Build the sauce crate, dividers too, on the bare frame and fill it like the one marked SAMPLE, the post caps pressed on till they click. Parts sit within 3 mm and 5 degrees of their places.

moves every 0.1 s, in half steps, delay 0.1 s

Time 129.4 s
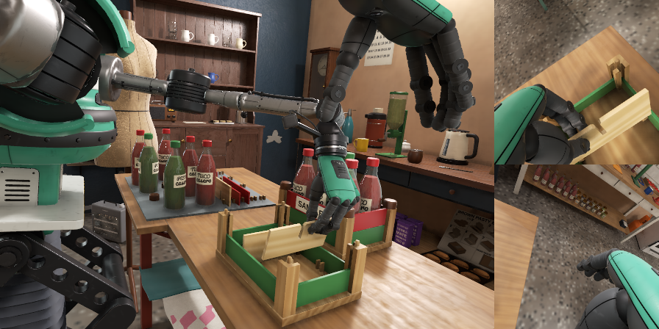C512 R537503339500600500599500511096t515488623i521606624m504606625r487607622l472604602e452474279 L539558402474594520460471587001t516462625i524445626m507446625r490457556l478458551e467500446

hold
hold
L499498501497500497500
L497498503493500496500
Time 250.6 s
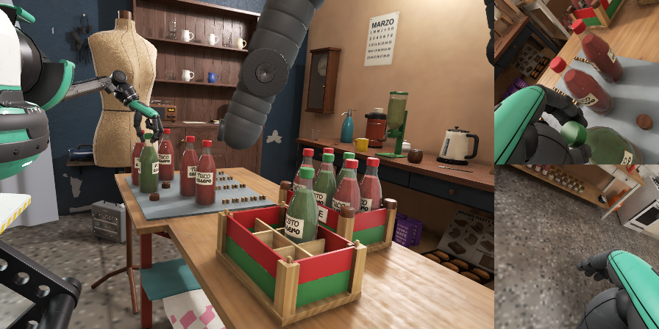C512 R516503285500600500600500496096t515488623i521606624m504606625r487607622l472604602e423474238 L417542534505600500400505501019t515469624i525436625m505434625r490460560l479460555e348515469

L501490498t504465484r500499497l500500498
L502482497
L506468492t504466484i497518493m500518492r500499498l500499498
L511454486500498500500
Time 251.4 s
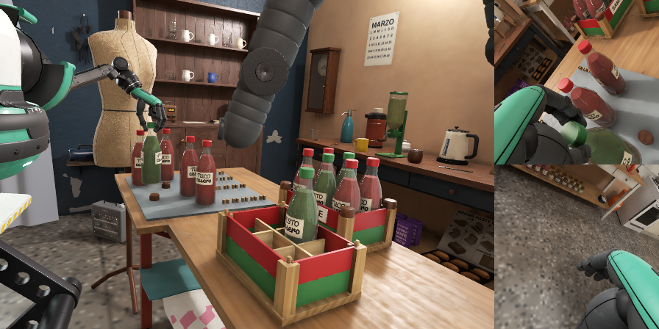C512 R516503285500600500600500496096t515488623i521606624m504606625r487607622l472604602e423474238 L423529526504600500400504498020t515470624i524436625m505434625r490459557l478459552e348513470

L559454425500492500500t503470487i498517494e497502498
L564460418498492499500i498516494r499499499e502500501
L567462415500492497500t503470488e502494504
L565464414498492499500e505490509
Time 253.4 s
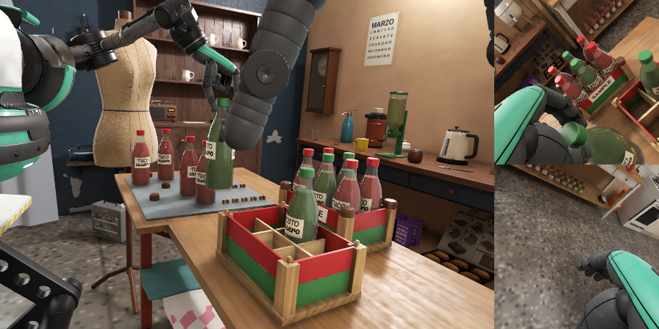C512 R516503285500600500600500496096t515488623i521606624m504606625r487607622l472604602e423474238 L493506436504600501406504465020t515470624i524436625m505435625r489457555l478458551e401474484

L566494412498490499500e607448457
L566496412501492498500e605454448
L567496415501492498500e599464443
L563500417498492499500e592470435
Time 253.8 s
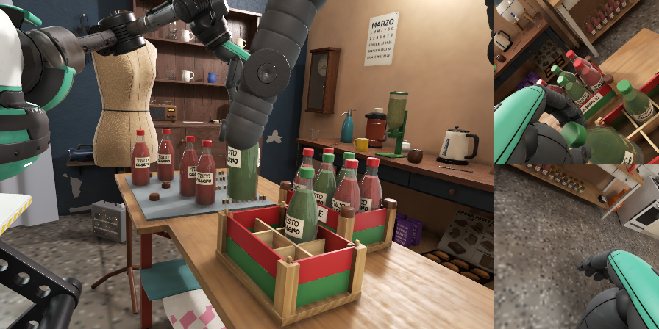C512 R516503285500600500600500496096t515488623i521606624m504606625r487607622l472604602e423474238 L505506420504600502408504460020t515470624i524436625m505435625r489457555l478458551e423464474

L555508426498492499500
L545514439500494497500
L533518458501496498500
L522516472501496498500
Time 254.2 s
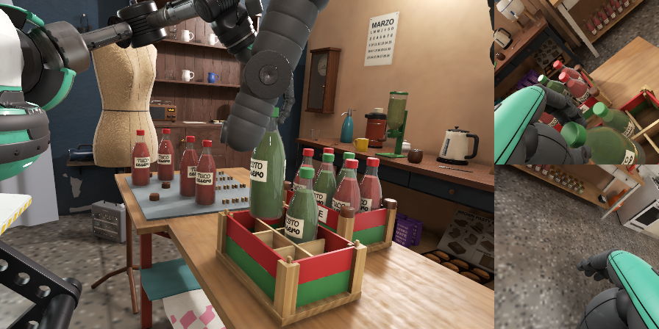C512 R516503285500600500600500496096t515488623i521606624m504606625r487607622l472604602e423474238 L515510407504600502410504456020t515470624i524436625m505435625r489457555l478458551e437462462

L511514486
L504510495
L500502500498500499500
hold
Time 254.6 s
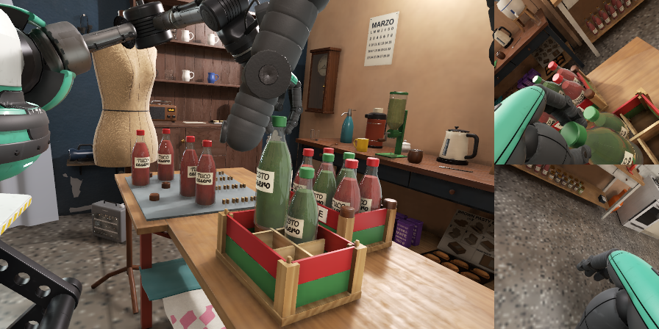C512 R516503285500600500600500496096t515488623i521606624m504606625r487607622l472604602e423474238 L517513405504600502411505455020t515470624i524436625m505435625r489457555l478458551e440463461

hold
hold
hold
L497500500
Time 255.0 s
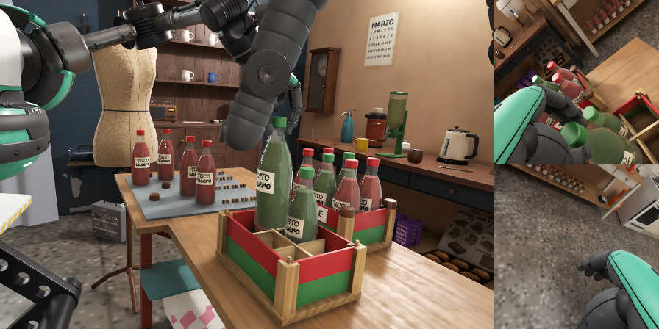C512 R516503285500600500600500496096t515488623i521606624m504606625r487607622l472604602e423474238 L517513405504600502411504455020t515470624i524436625m505435625r489457555l478458551e440463461

L497504500
L496506502
L496504502
L496506499
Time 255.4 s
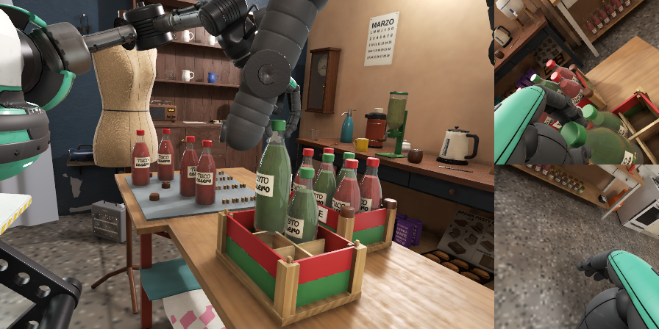C512 R516503285500600500600500496096t515488623i521606624m504606625r487607622l472604602e423474238 L516515406504600502411504455020t515470624i524436625m505435625r489457555l478458551e440464461

L496508499
L497512500e500500500
L499514502
L500516500
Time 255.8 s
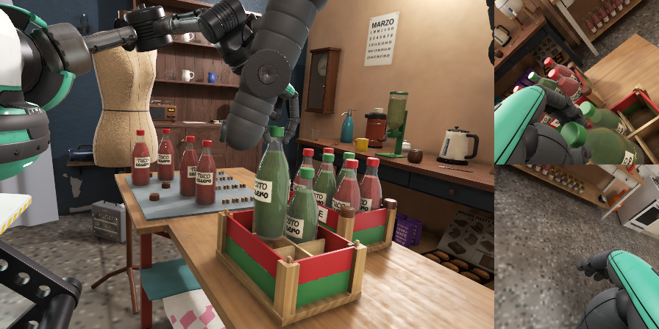C512 R516503285500600500600500496096t515488623i521606624m504606625r487607622l472604602e423474238 L516519406504600502411504455020t515470624i524436625m505435625r489457555l478458551e440465461

L498518499
L498516499
L498514499
L497508500
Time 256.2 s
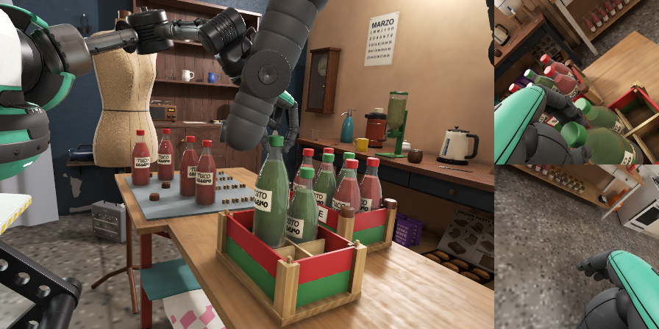C512 R516503285500600500600500496096t515488623i521606624m504606625r487607622l472604602e423474238 L516523406504600502411504455020t515470624i524436625m505435625r489457555l478458551e441467462

L497500500
hold
hold
hold
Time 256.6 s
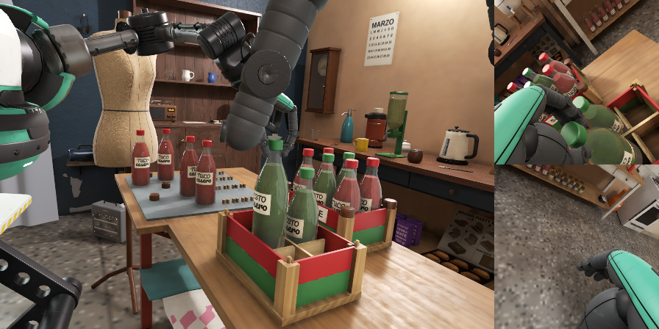C512 R516503285500600500600500496096t515488623i521606624m504606625r487607622l472604602e423474238 L516523406504600502411504455020t515470624i524436625m505435625r489457555l478458551e441467462

L498508499
L500524497
L500540497e508510496
L501542498e509510495
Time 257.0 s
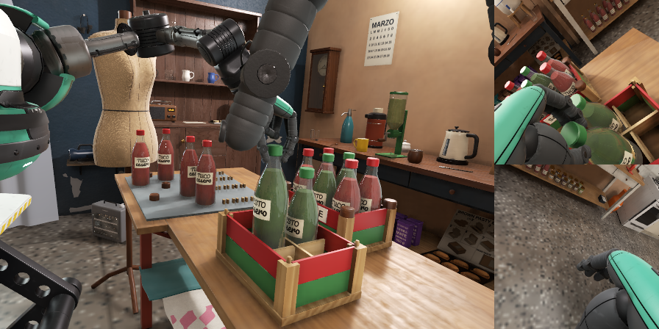C512 R516503285500600500600500496096t515488623i521606624m504606625r487607622l472604602e423474238 L517530405504600502411504455020t515470624i524436625m505435625r489457555l478458551e442469462

L500538500
L498532499
L497526498
L498516499
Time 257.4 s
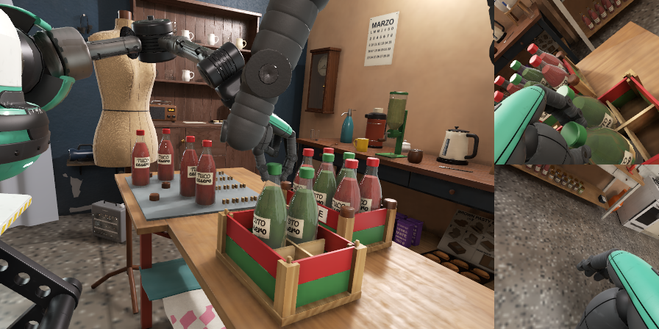C512 R516503285500600500600500496096t515488623i521606624m504606625r487607622l472604602e423474238 L517537405504600502411504455020t515470624i524436625m505435625r489457555l478458551e443472461

L500508500
L500510500t503477492i497512496m500512495
L498508499t501492498i499504499m500504499
Lt500501500i500499500m500499500
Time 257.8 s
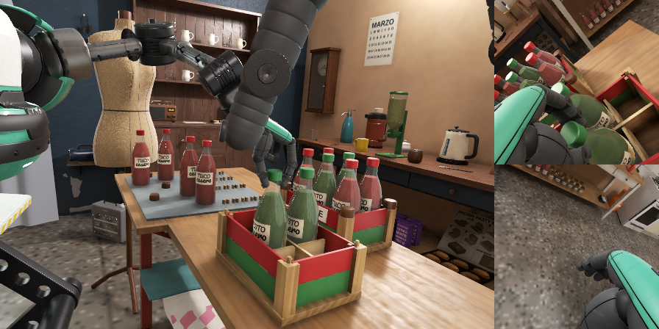C512 R516503285500600500600500496096t515488623i521606624m504606625r487607622l472604602e423474238 L517539405505600502411505455021t515471624i524435625m505434625r489457555l478458551e444473461

Lt500501500m500499500
Lt500502500i500499500m500499500
Lt500502500i500498500m500498500
L497502500t500507500i500495500m500495500r500501502l500501501
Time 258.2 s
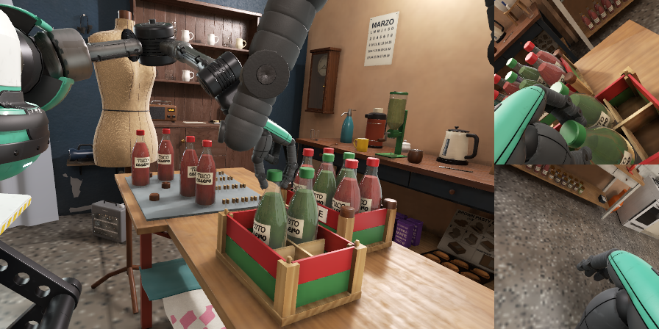C512 R516503285500600500600500496096t515488623i521606624m504606625r487607622l472604602e423474238 L517539405505600502411505455025t515473624i524433625m505432625r489457555l478458551e444473461

Lt500509500i500490500m501490500r501503503
Lt500507500i499491500m501493500r500502506l501502505
Li499497500m501498500r500501504l501501503
Lr500500503
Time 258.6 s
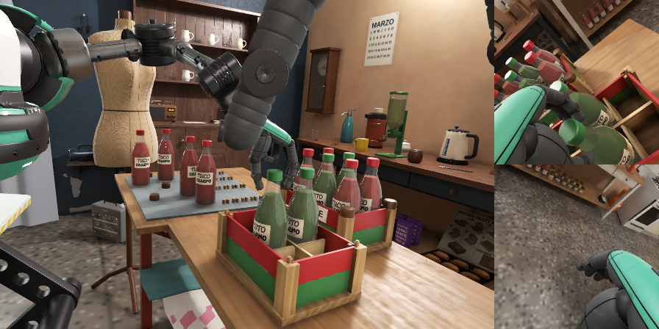C512 R516503285500600500600500496096t515488623i521606624m504606625r487607622l472604602e423474238 L517539405504600502411505455042t514481624i524424625m506424626r490460561l478460555e444473461

Lr500499504l501501504
Lm500501500r500500504
Lr500499503l500500504
Lr500500502
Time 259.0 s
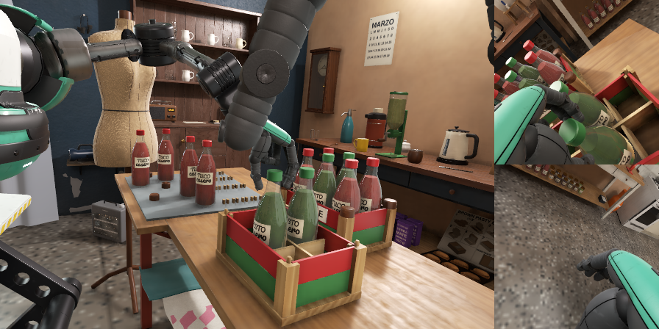C512 R516503285500600500600500496096t515488623i521606624m504606625r487607622l472604602e423474238 L517539405504600502411505455041t514481624i523425625m506426625r490459565l479461559e444473461

L500496500l500500501
L500478500
L499454502
L496438505e485472503
L489436511500502500500t501502500i500497500m500497500e476472511
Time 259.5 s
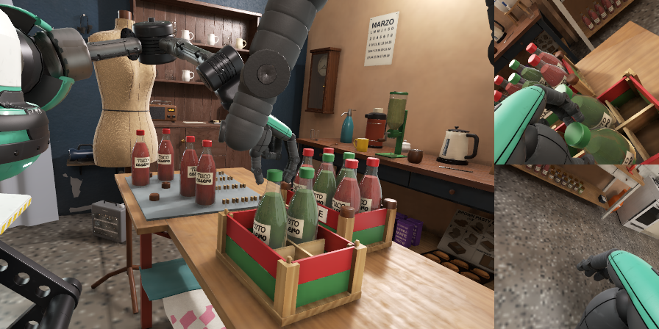C512 R516503285500600500600500496096t515488623i521606624m504606625r487607622l472604602e423474238 L517533405504600502411505455041t514481624i523425625m506426625r490460566l478461560e442470462

L470456535500504500500e456482534
L450486560499508502500i500498500e433498556
L438514579499510502500t500501500
L433528582499510502500
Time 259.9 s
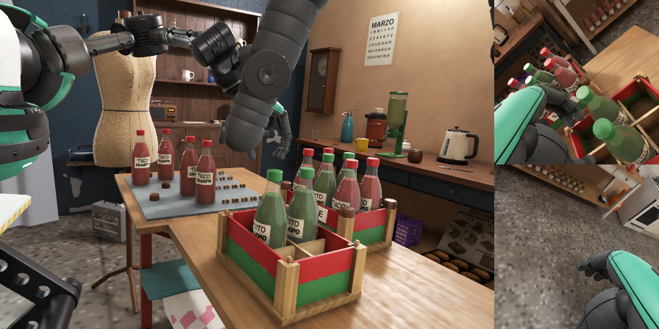C512 R516503285500600500600500496096t515488623i521606624m504606625r487607622l472604602e423474238 L508527416504600501409505459045t515483624i523423625m506423625r490460566l479461560e430469472

L433534582502510501500
L433534579502510501500
L433534579500510503500
L433534582500510503500e378546536
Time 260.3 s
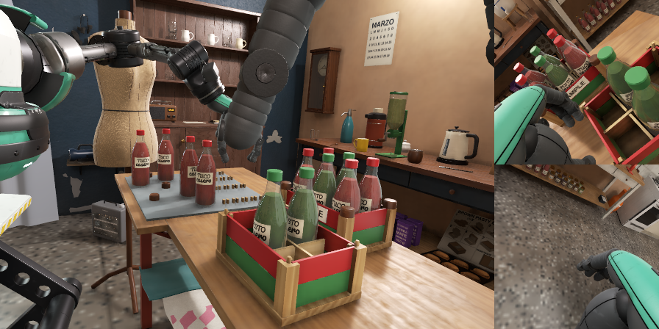C512 R516503285500600500600500496096t515488623i521606624m504606625r487607622l472604602e423474238 L494535433504600501406504466045t515483624i523423625m506423625r490460566l479461560e408478484

L433534582499510502500
L434532581499510502500
L433534582502510501500
L433534582502510501500
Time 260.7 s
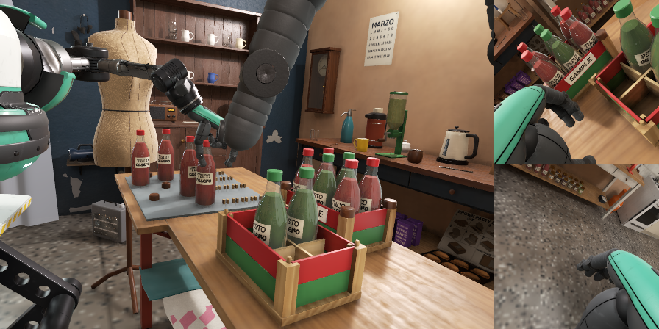C512 R516503285500600500600500496096t515488623i521606624m504606625r487607622l472604602e423474238 L481542450503600501404503473045t515483624i523423625m506423625r490460566l479461560e382490487

L433534582499510502500
L434534581499510502500
L433534582502510501500e400544452
L433534582502510501500e411540448
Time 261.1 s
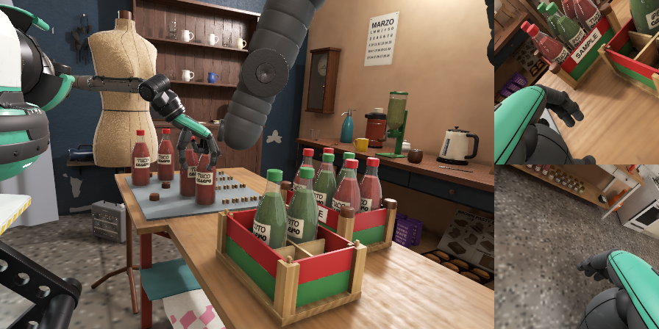C512 R516503285500600500600500496096t515488623i521606624m504606625r487607622l472604602e423474238 L467549467503600501402503480045t515483624i523423625m506423625r490460566l479461560e358501479

L433534582500510500500e427532448
L436532582499510502500e442524454
L433534582500510503500
L434534583502510501500
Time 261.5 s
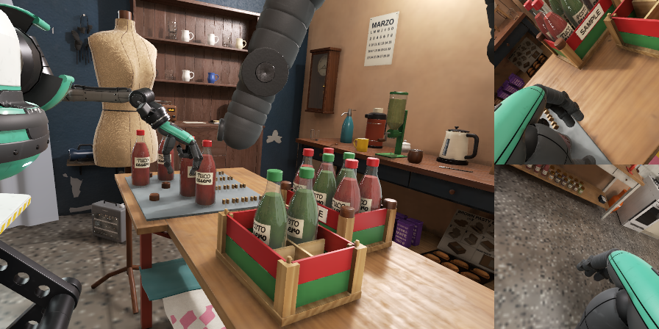C512 R515503285500600500600500496096t515488623i521606624m504606625r487607622l472604602e423474238 L455555481502600500401502486045t515483624i523423625m506423625r490460566l479461560e345506470

L433534582502510501500e471512469
L433534582502510501500e480512477
L434532581500512500500e486516482
L434534581500512503500e496512492
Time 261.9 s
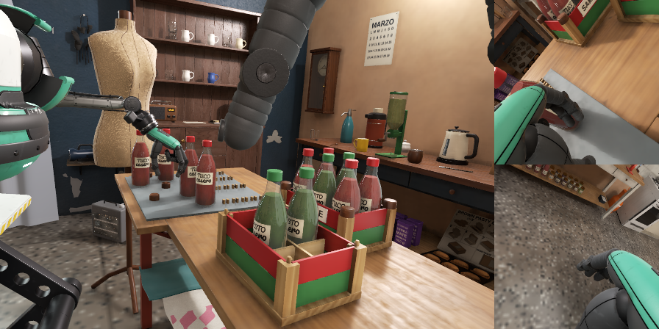C512 R516503285500600500600500496096t515488623i521606624m504606625r487607622l472604602e423474238 L441562498502600500400502494045t515483624i523423625m506423625r490460566l479461560e340509464

L439538577500510503500e501510498
L446544569502508501500e506510502
L464546546e508512503
L483542522500502500500
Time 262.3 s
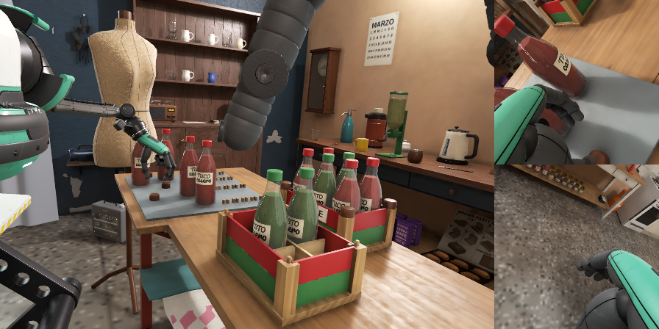C512 R516503285500600500600500496096t515488623i521606624m504606625r487607622l472604602e423474238 L429572514502600500400502500045t515483624i523423625m506423625r490460566l479461560e341511464

L493526505
L500508500
L500500500502500501500
hold
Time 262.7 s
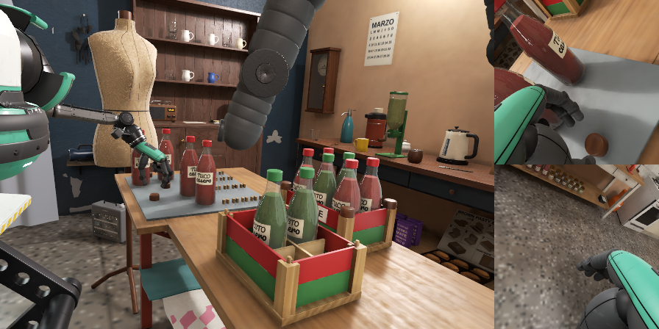C512 R516503285500600500600500496096t515488623i521606624m504606625r487607622l472604602e423474238 L428576515501600499400501501045t515483624i523423625m506423625r490460566l479461560e342512465

L500502500
L500516500
L500532500
L500538500
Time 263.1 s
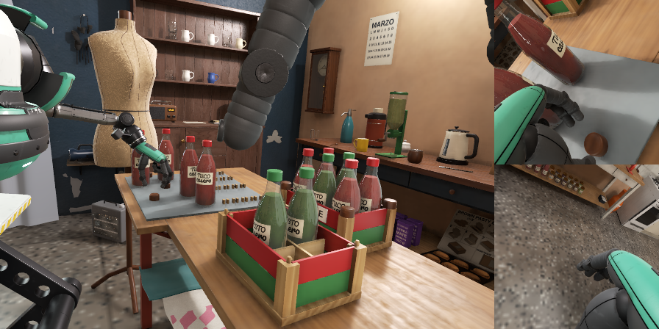C512 R516503285500600500600500496096t515488623i521606624m504606625r487607622l472604602e423474238 L428579515501600500400501501045t515483624i523423625m506423625r490460566l479461560e342512465

L500536500
L500530500
L500524500
L500512500
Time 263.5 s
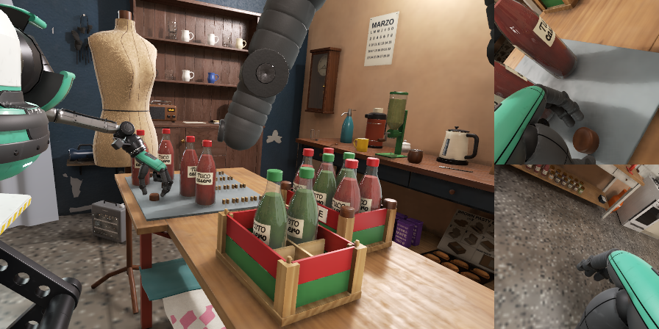C512 R516503285500600500600500496096t515488623i521606624m504606625r487607622l472604602e423474238 L428585515501600500400501501045t515483624i523423625m506423625r490460566l479461560e344513466

hold
hold
L498500499t500495500i500505500m500506500
Lt500489500i500511500m500511500
Lt500495500i500502500m500503499
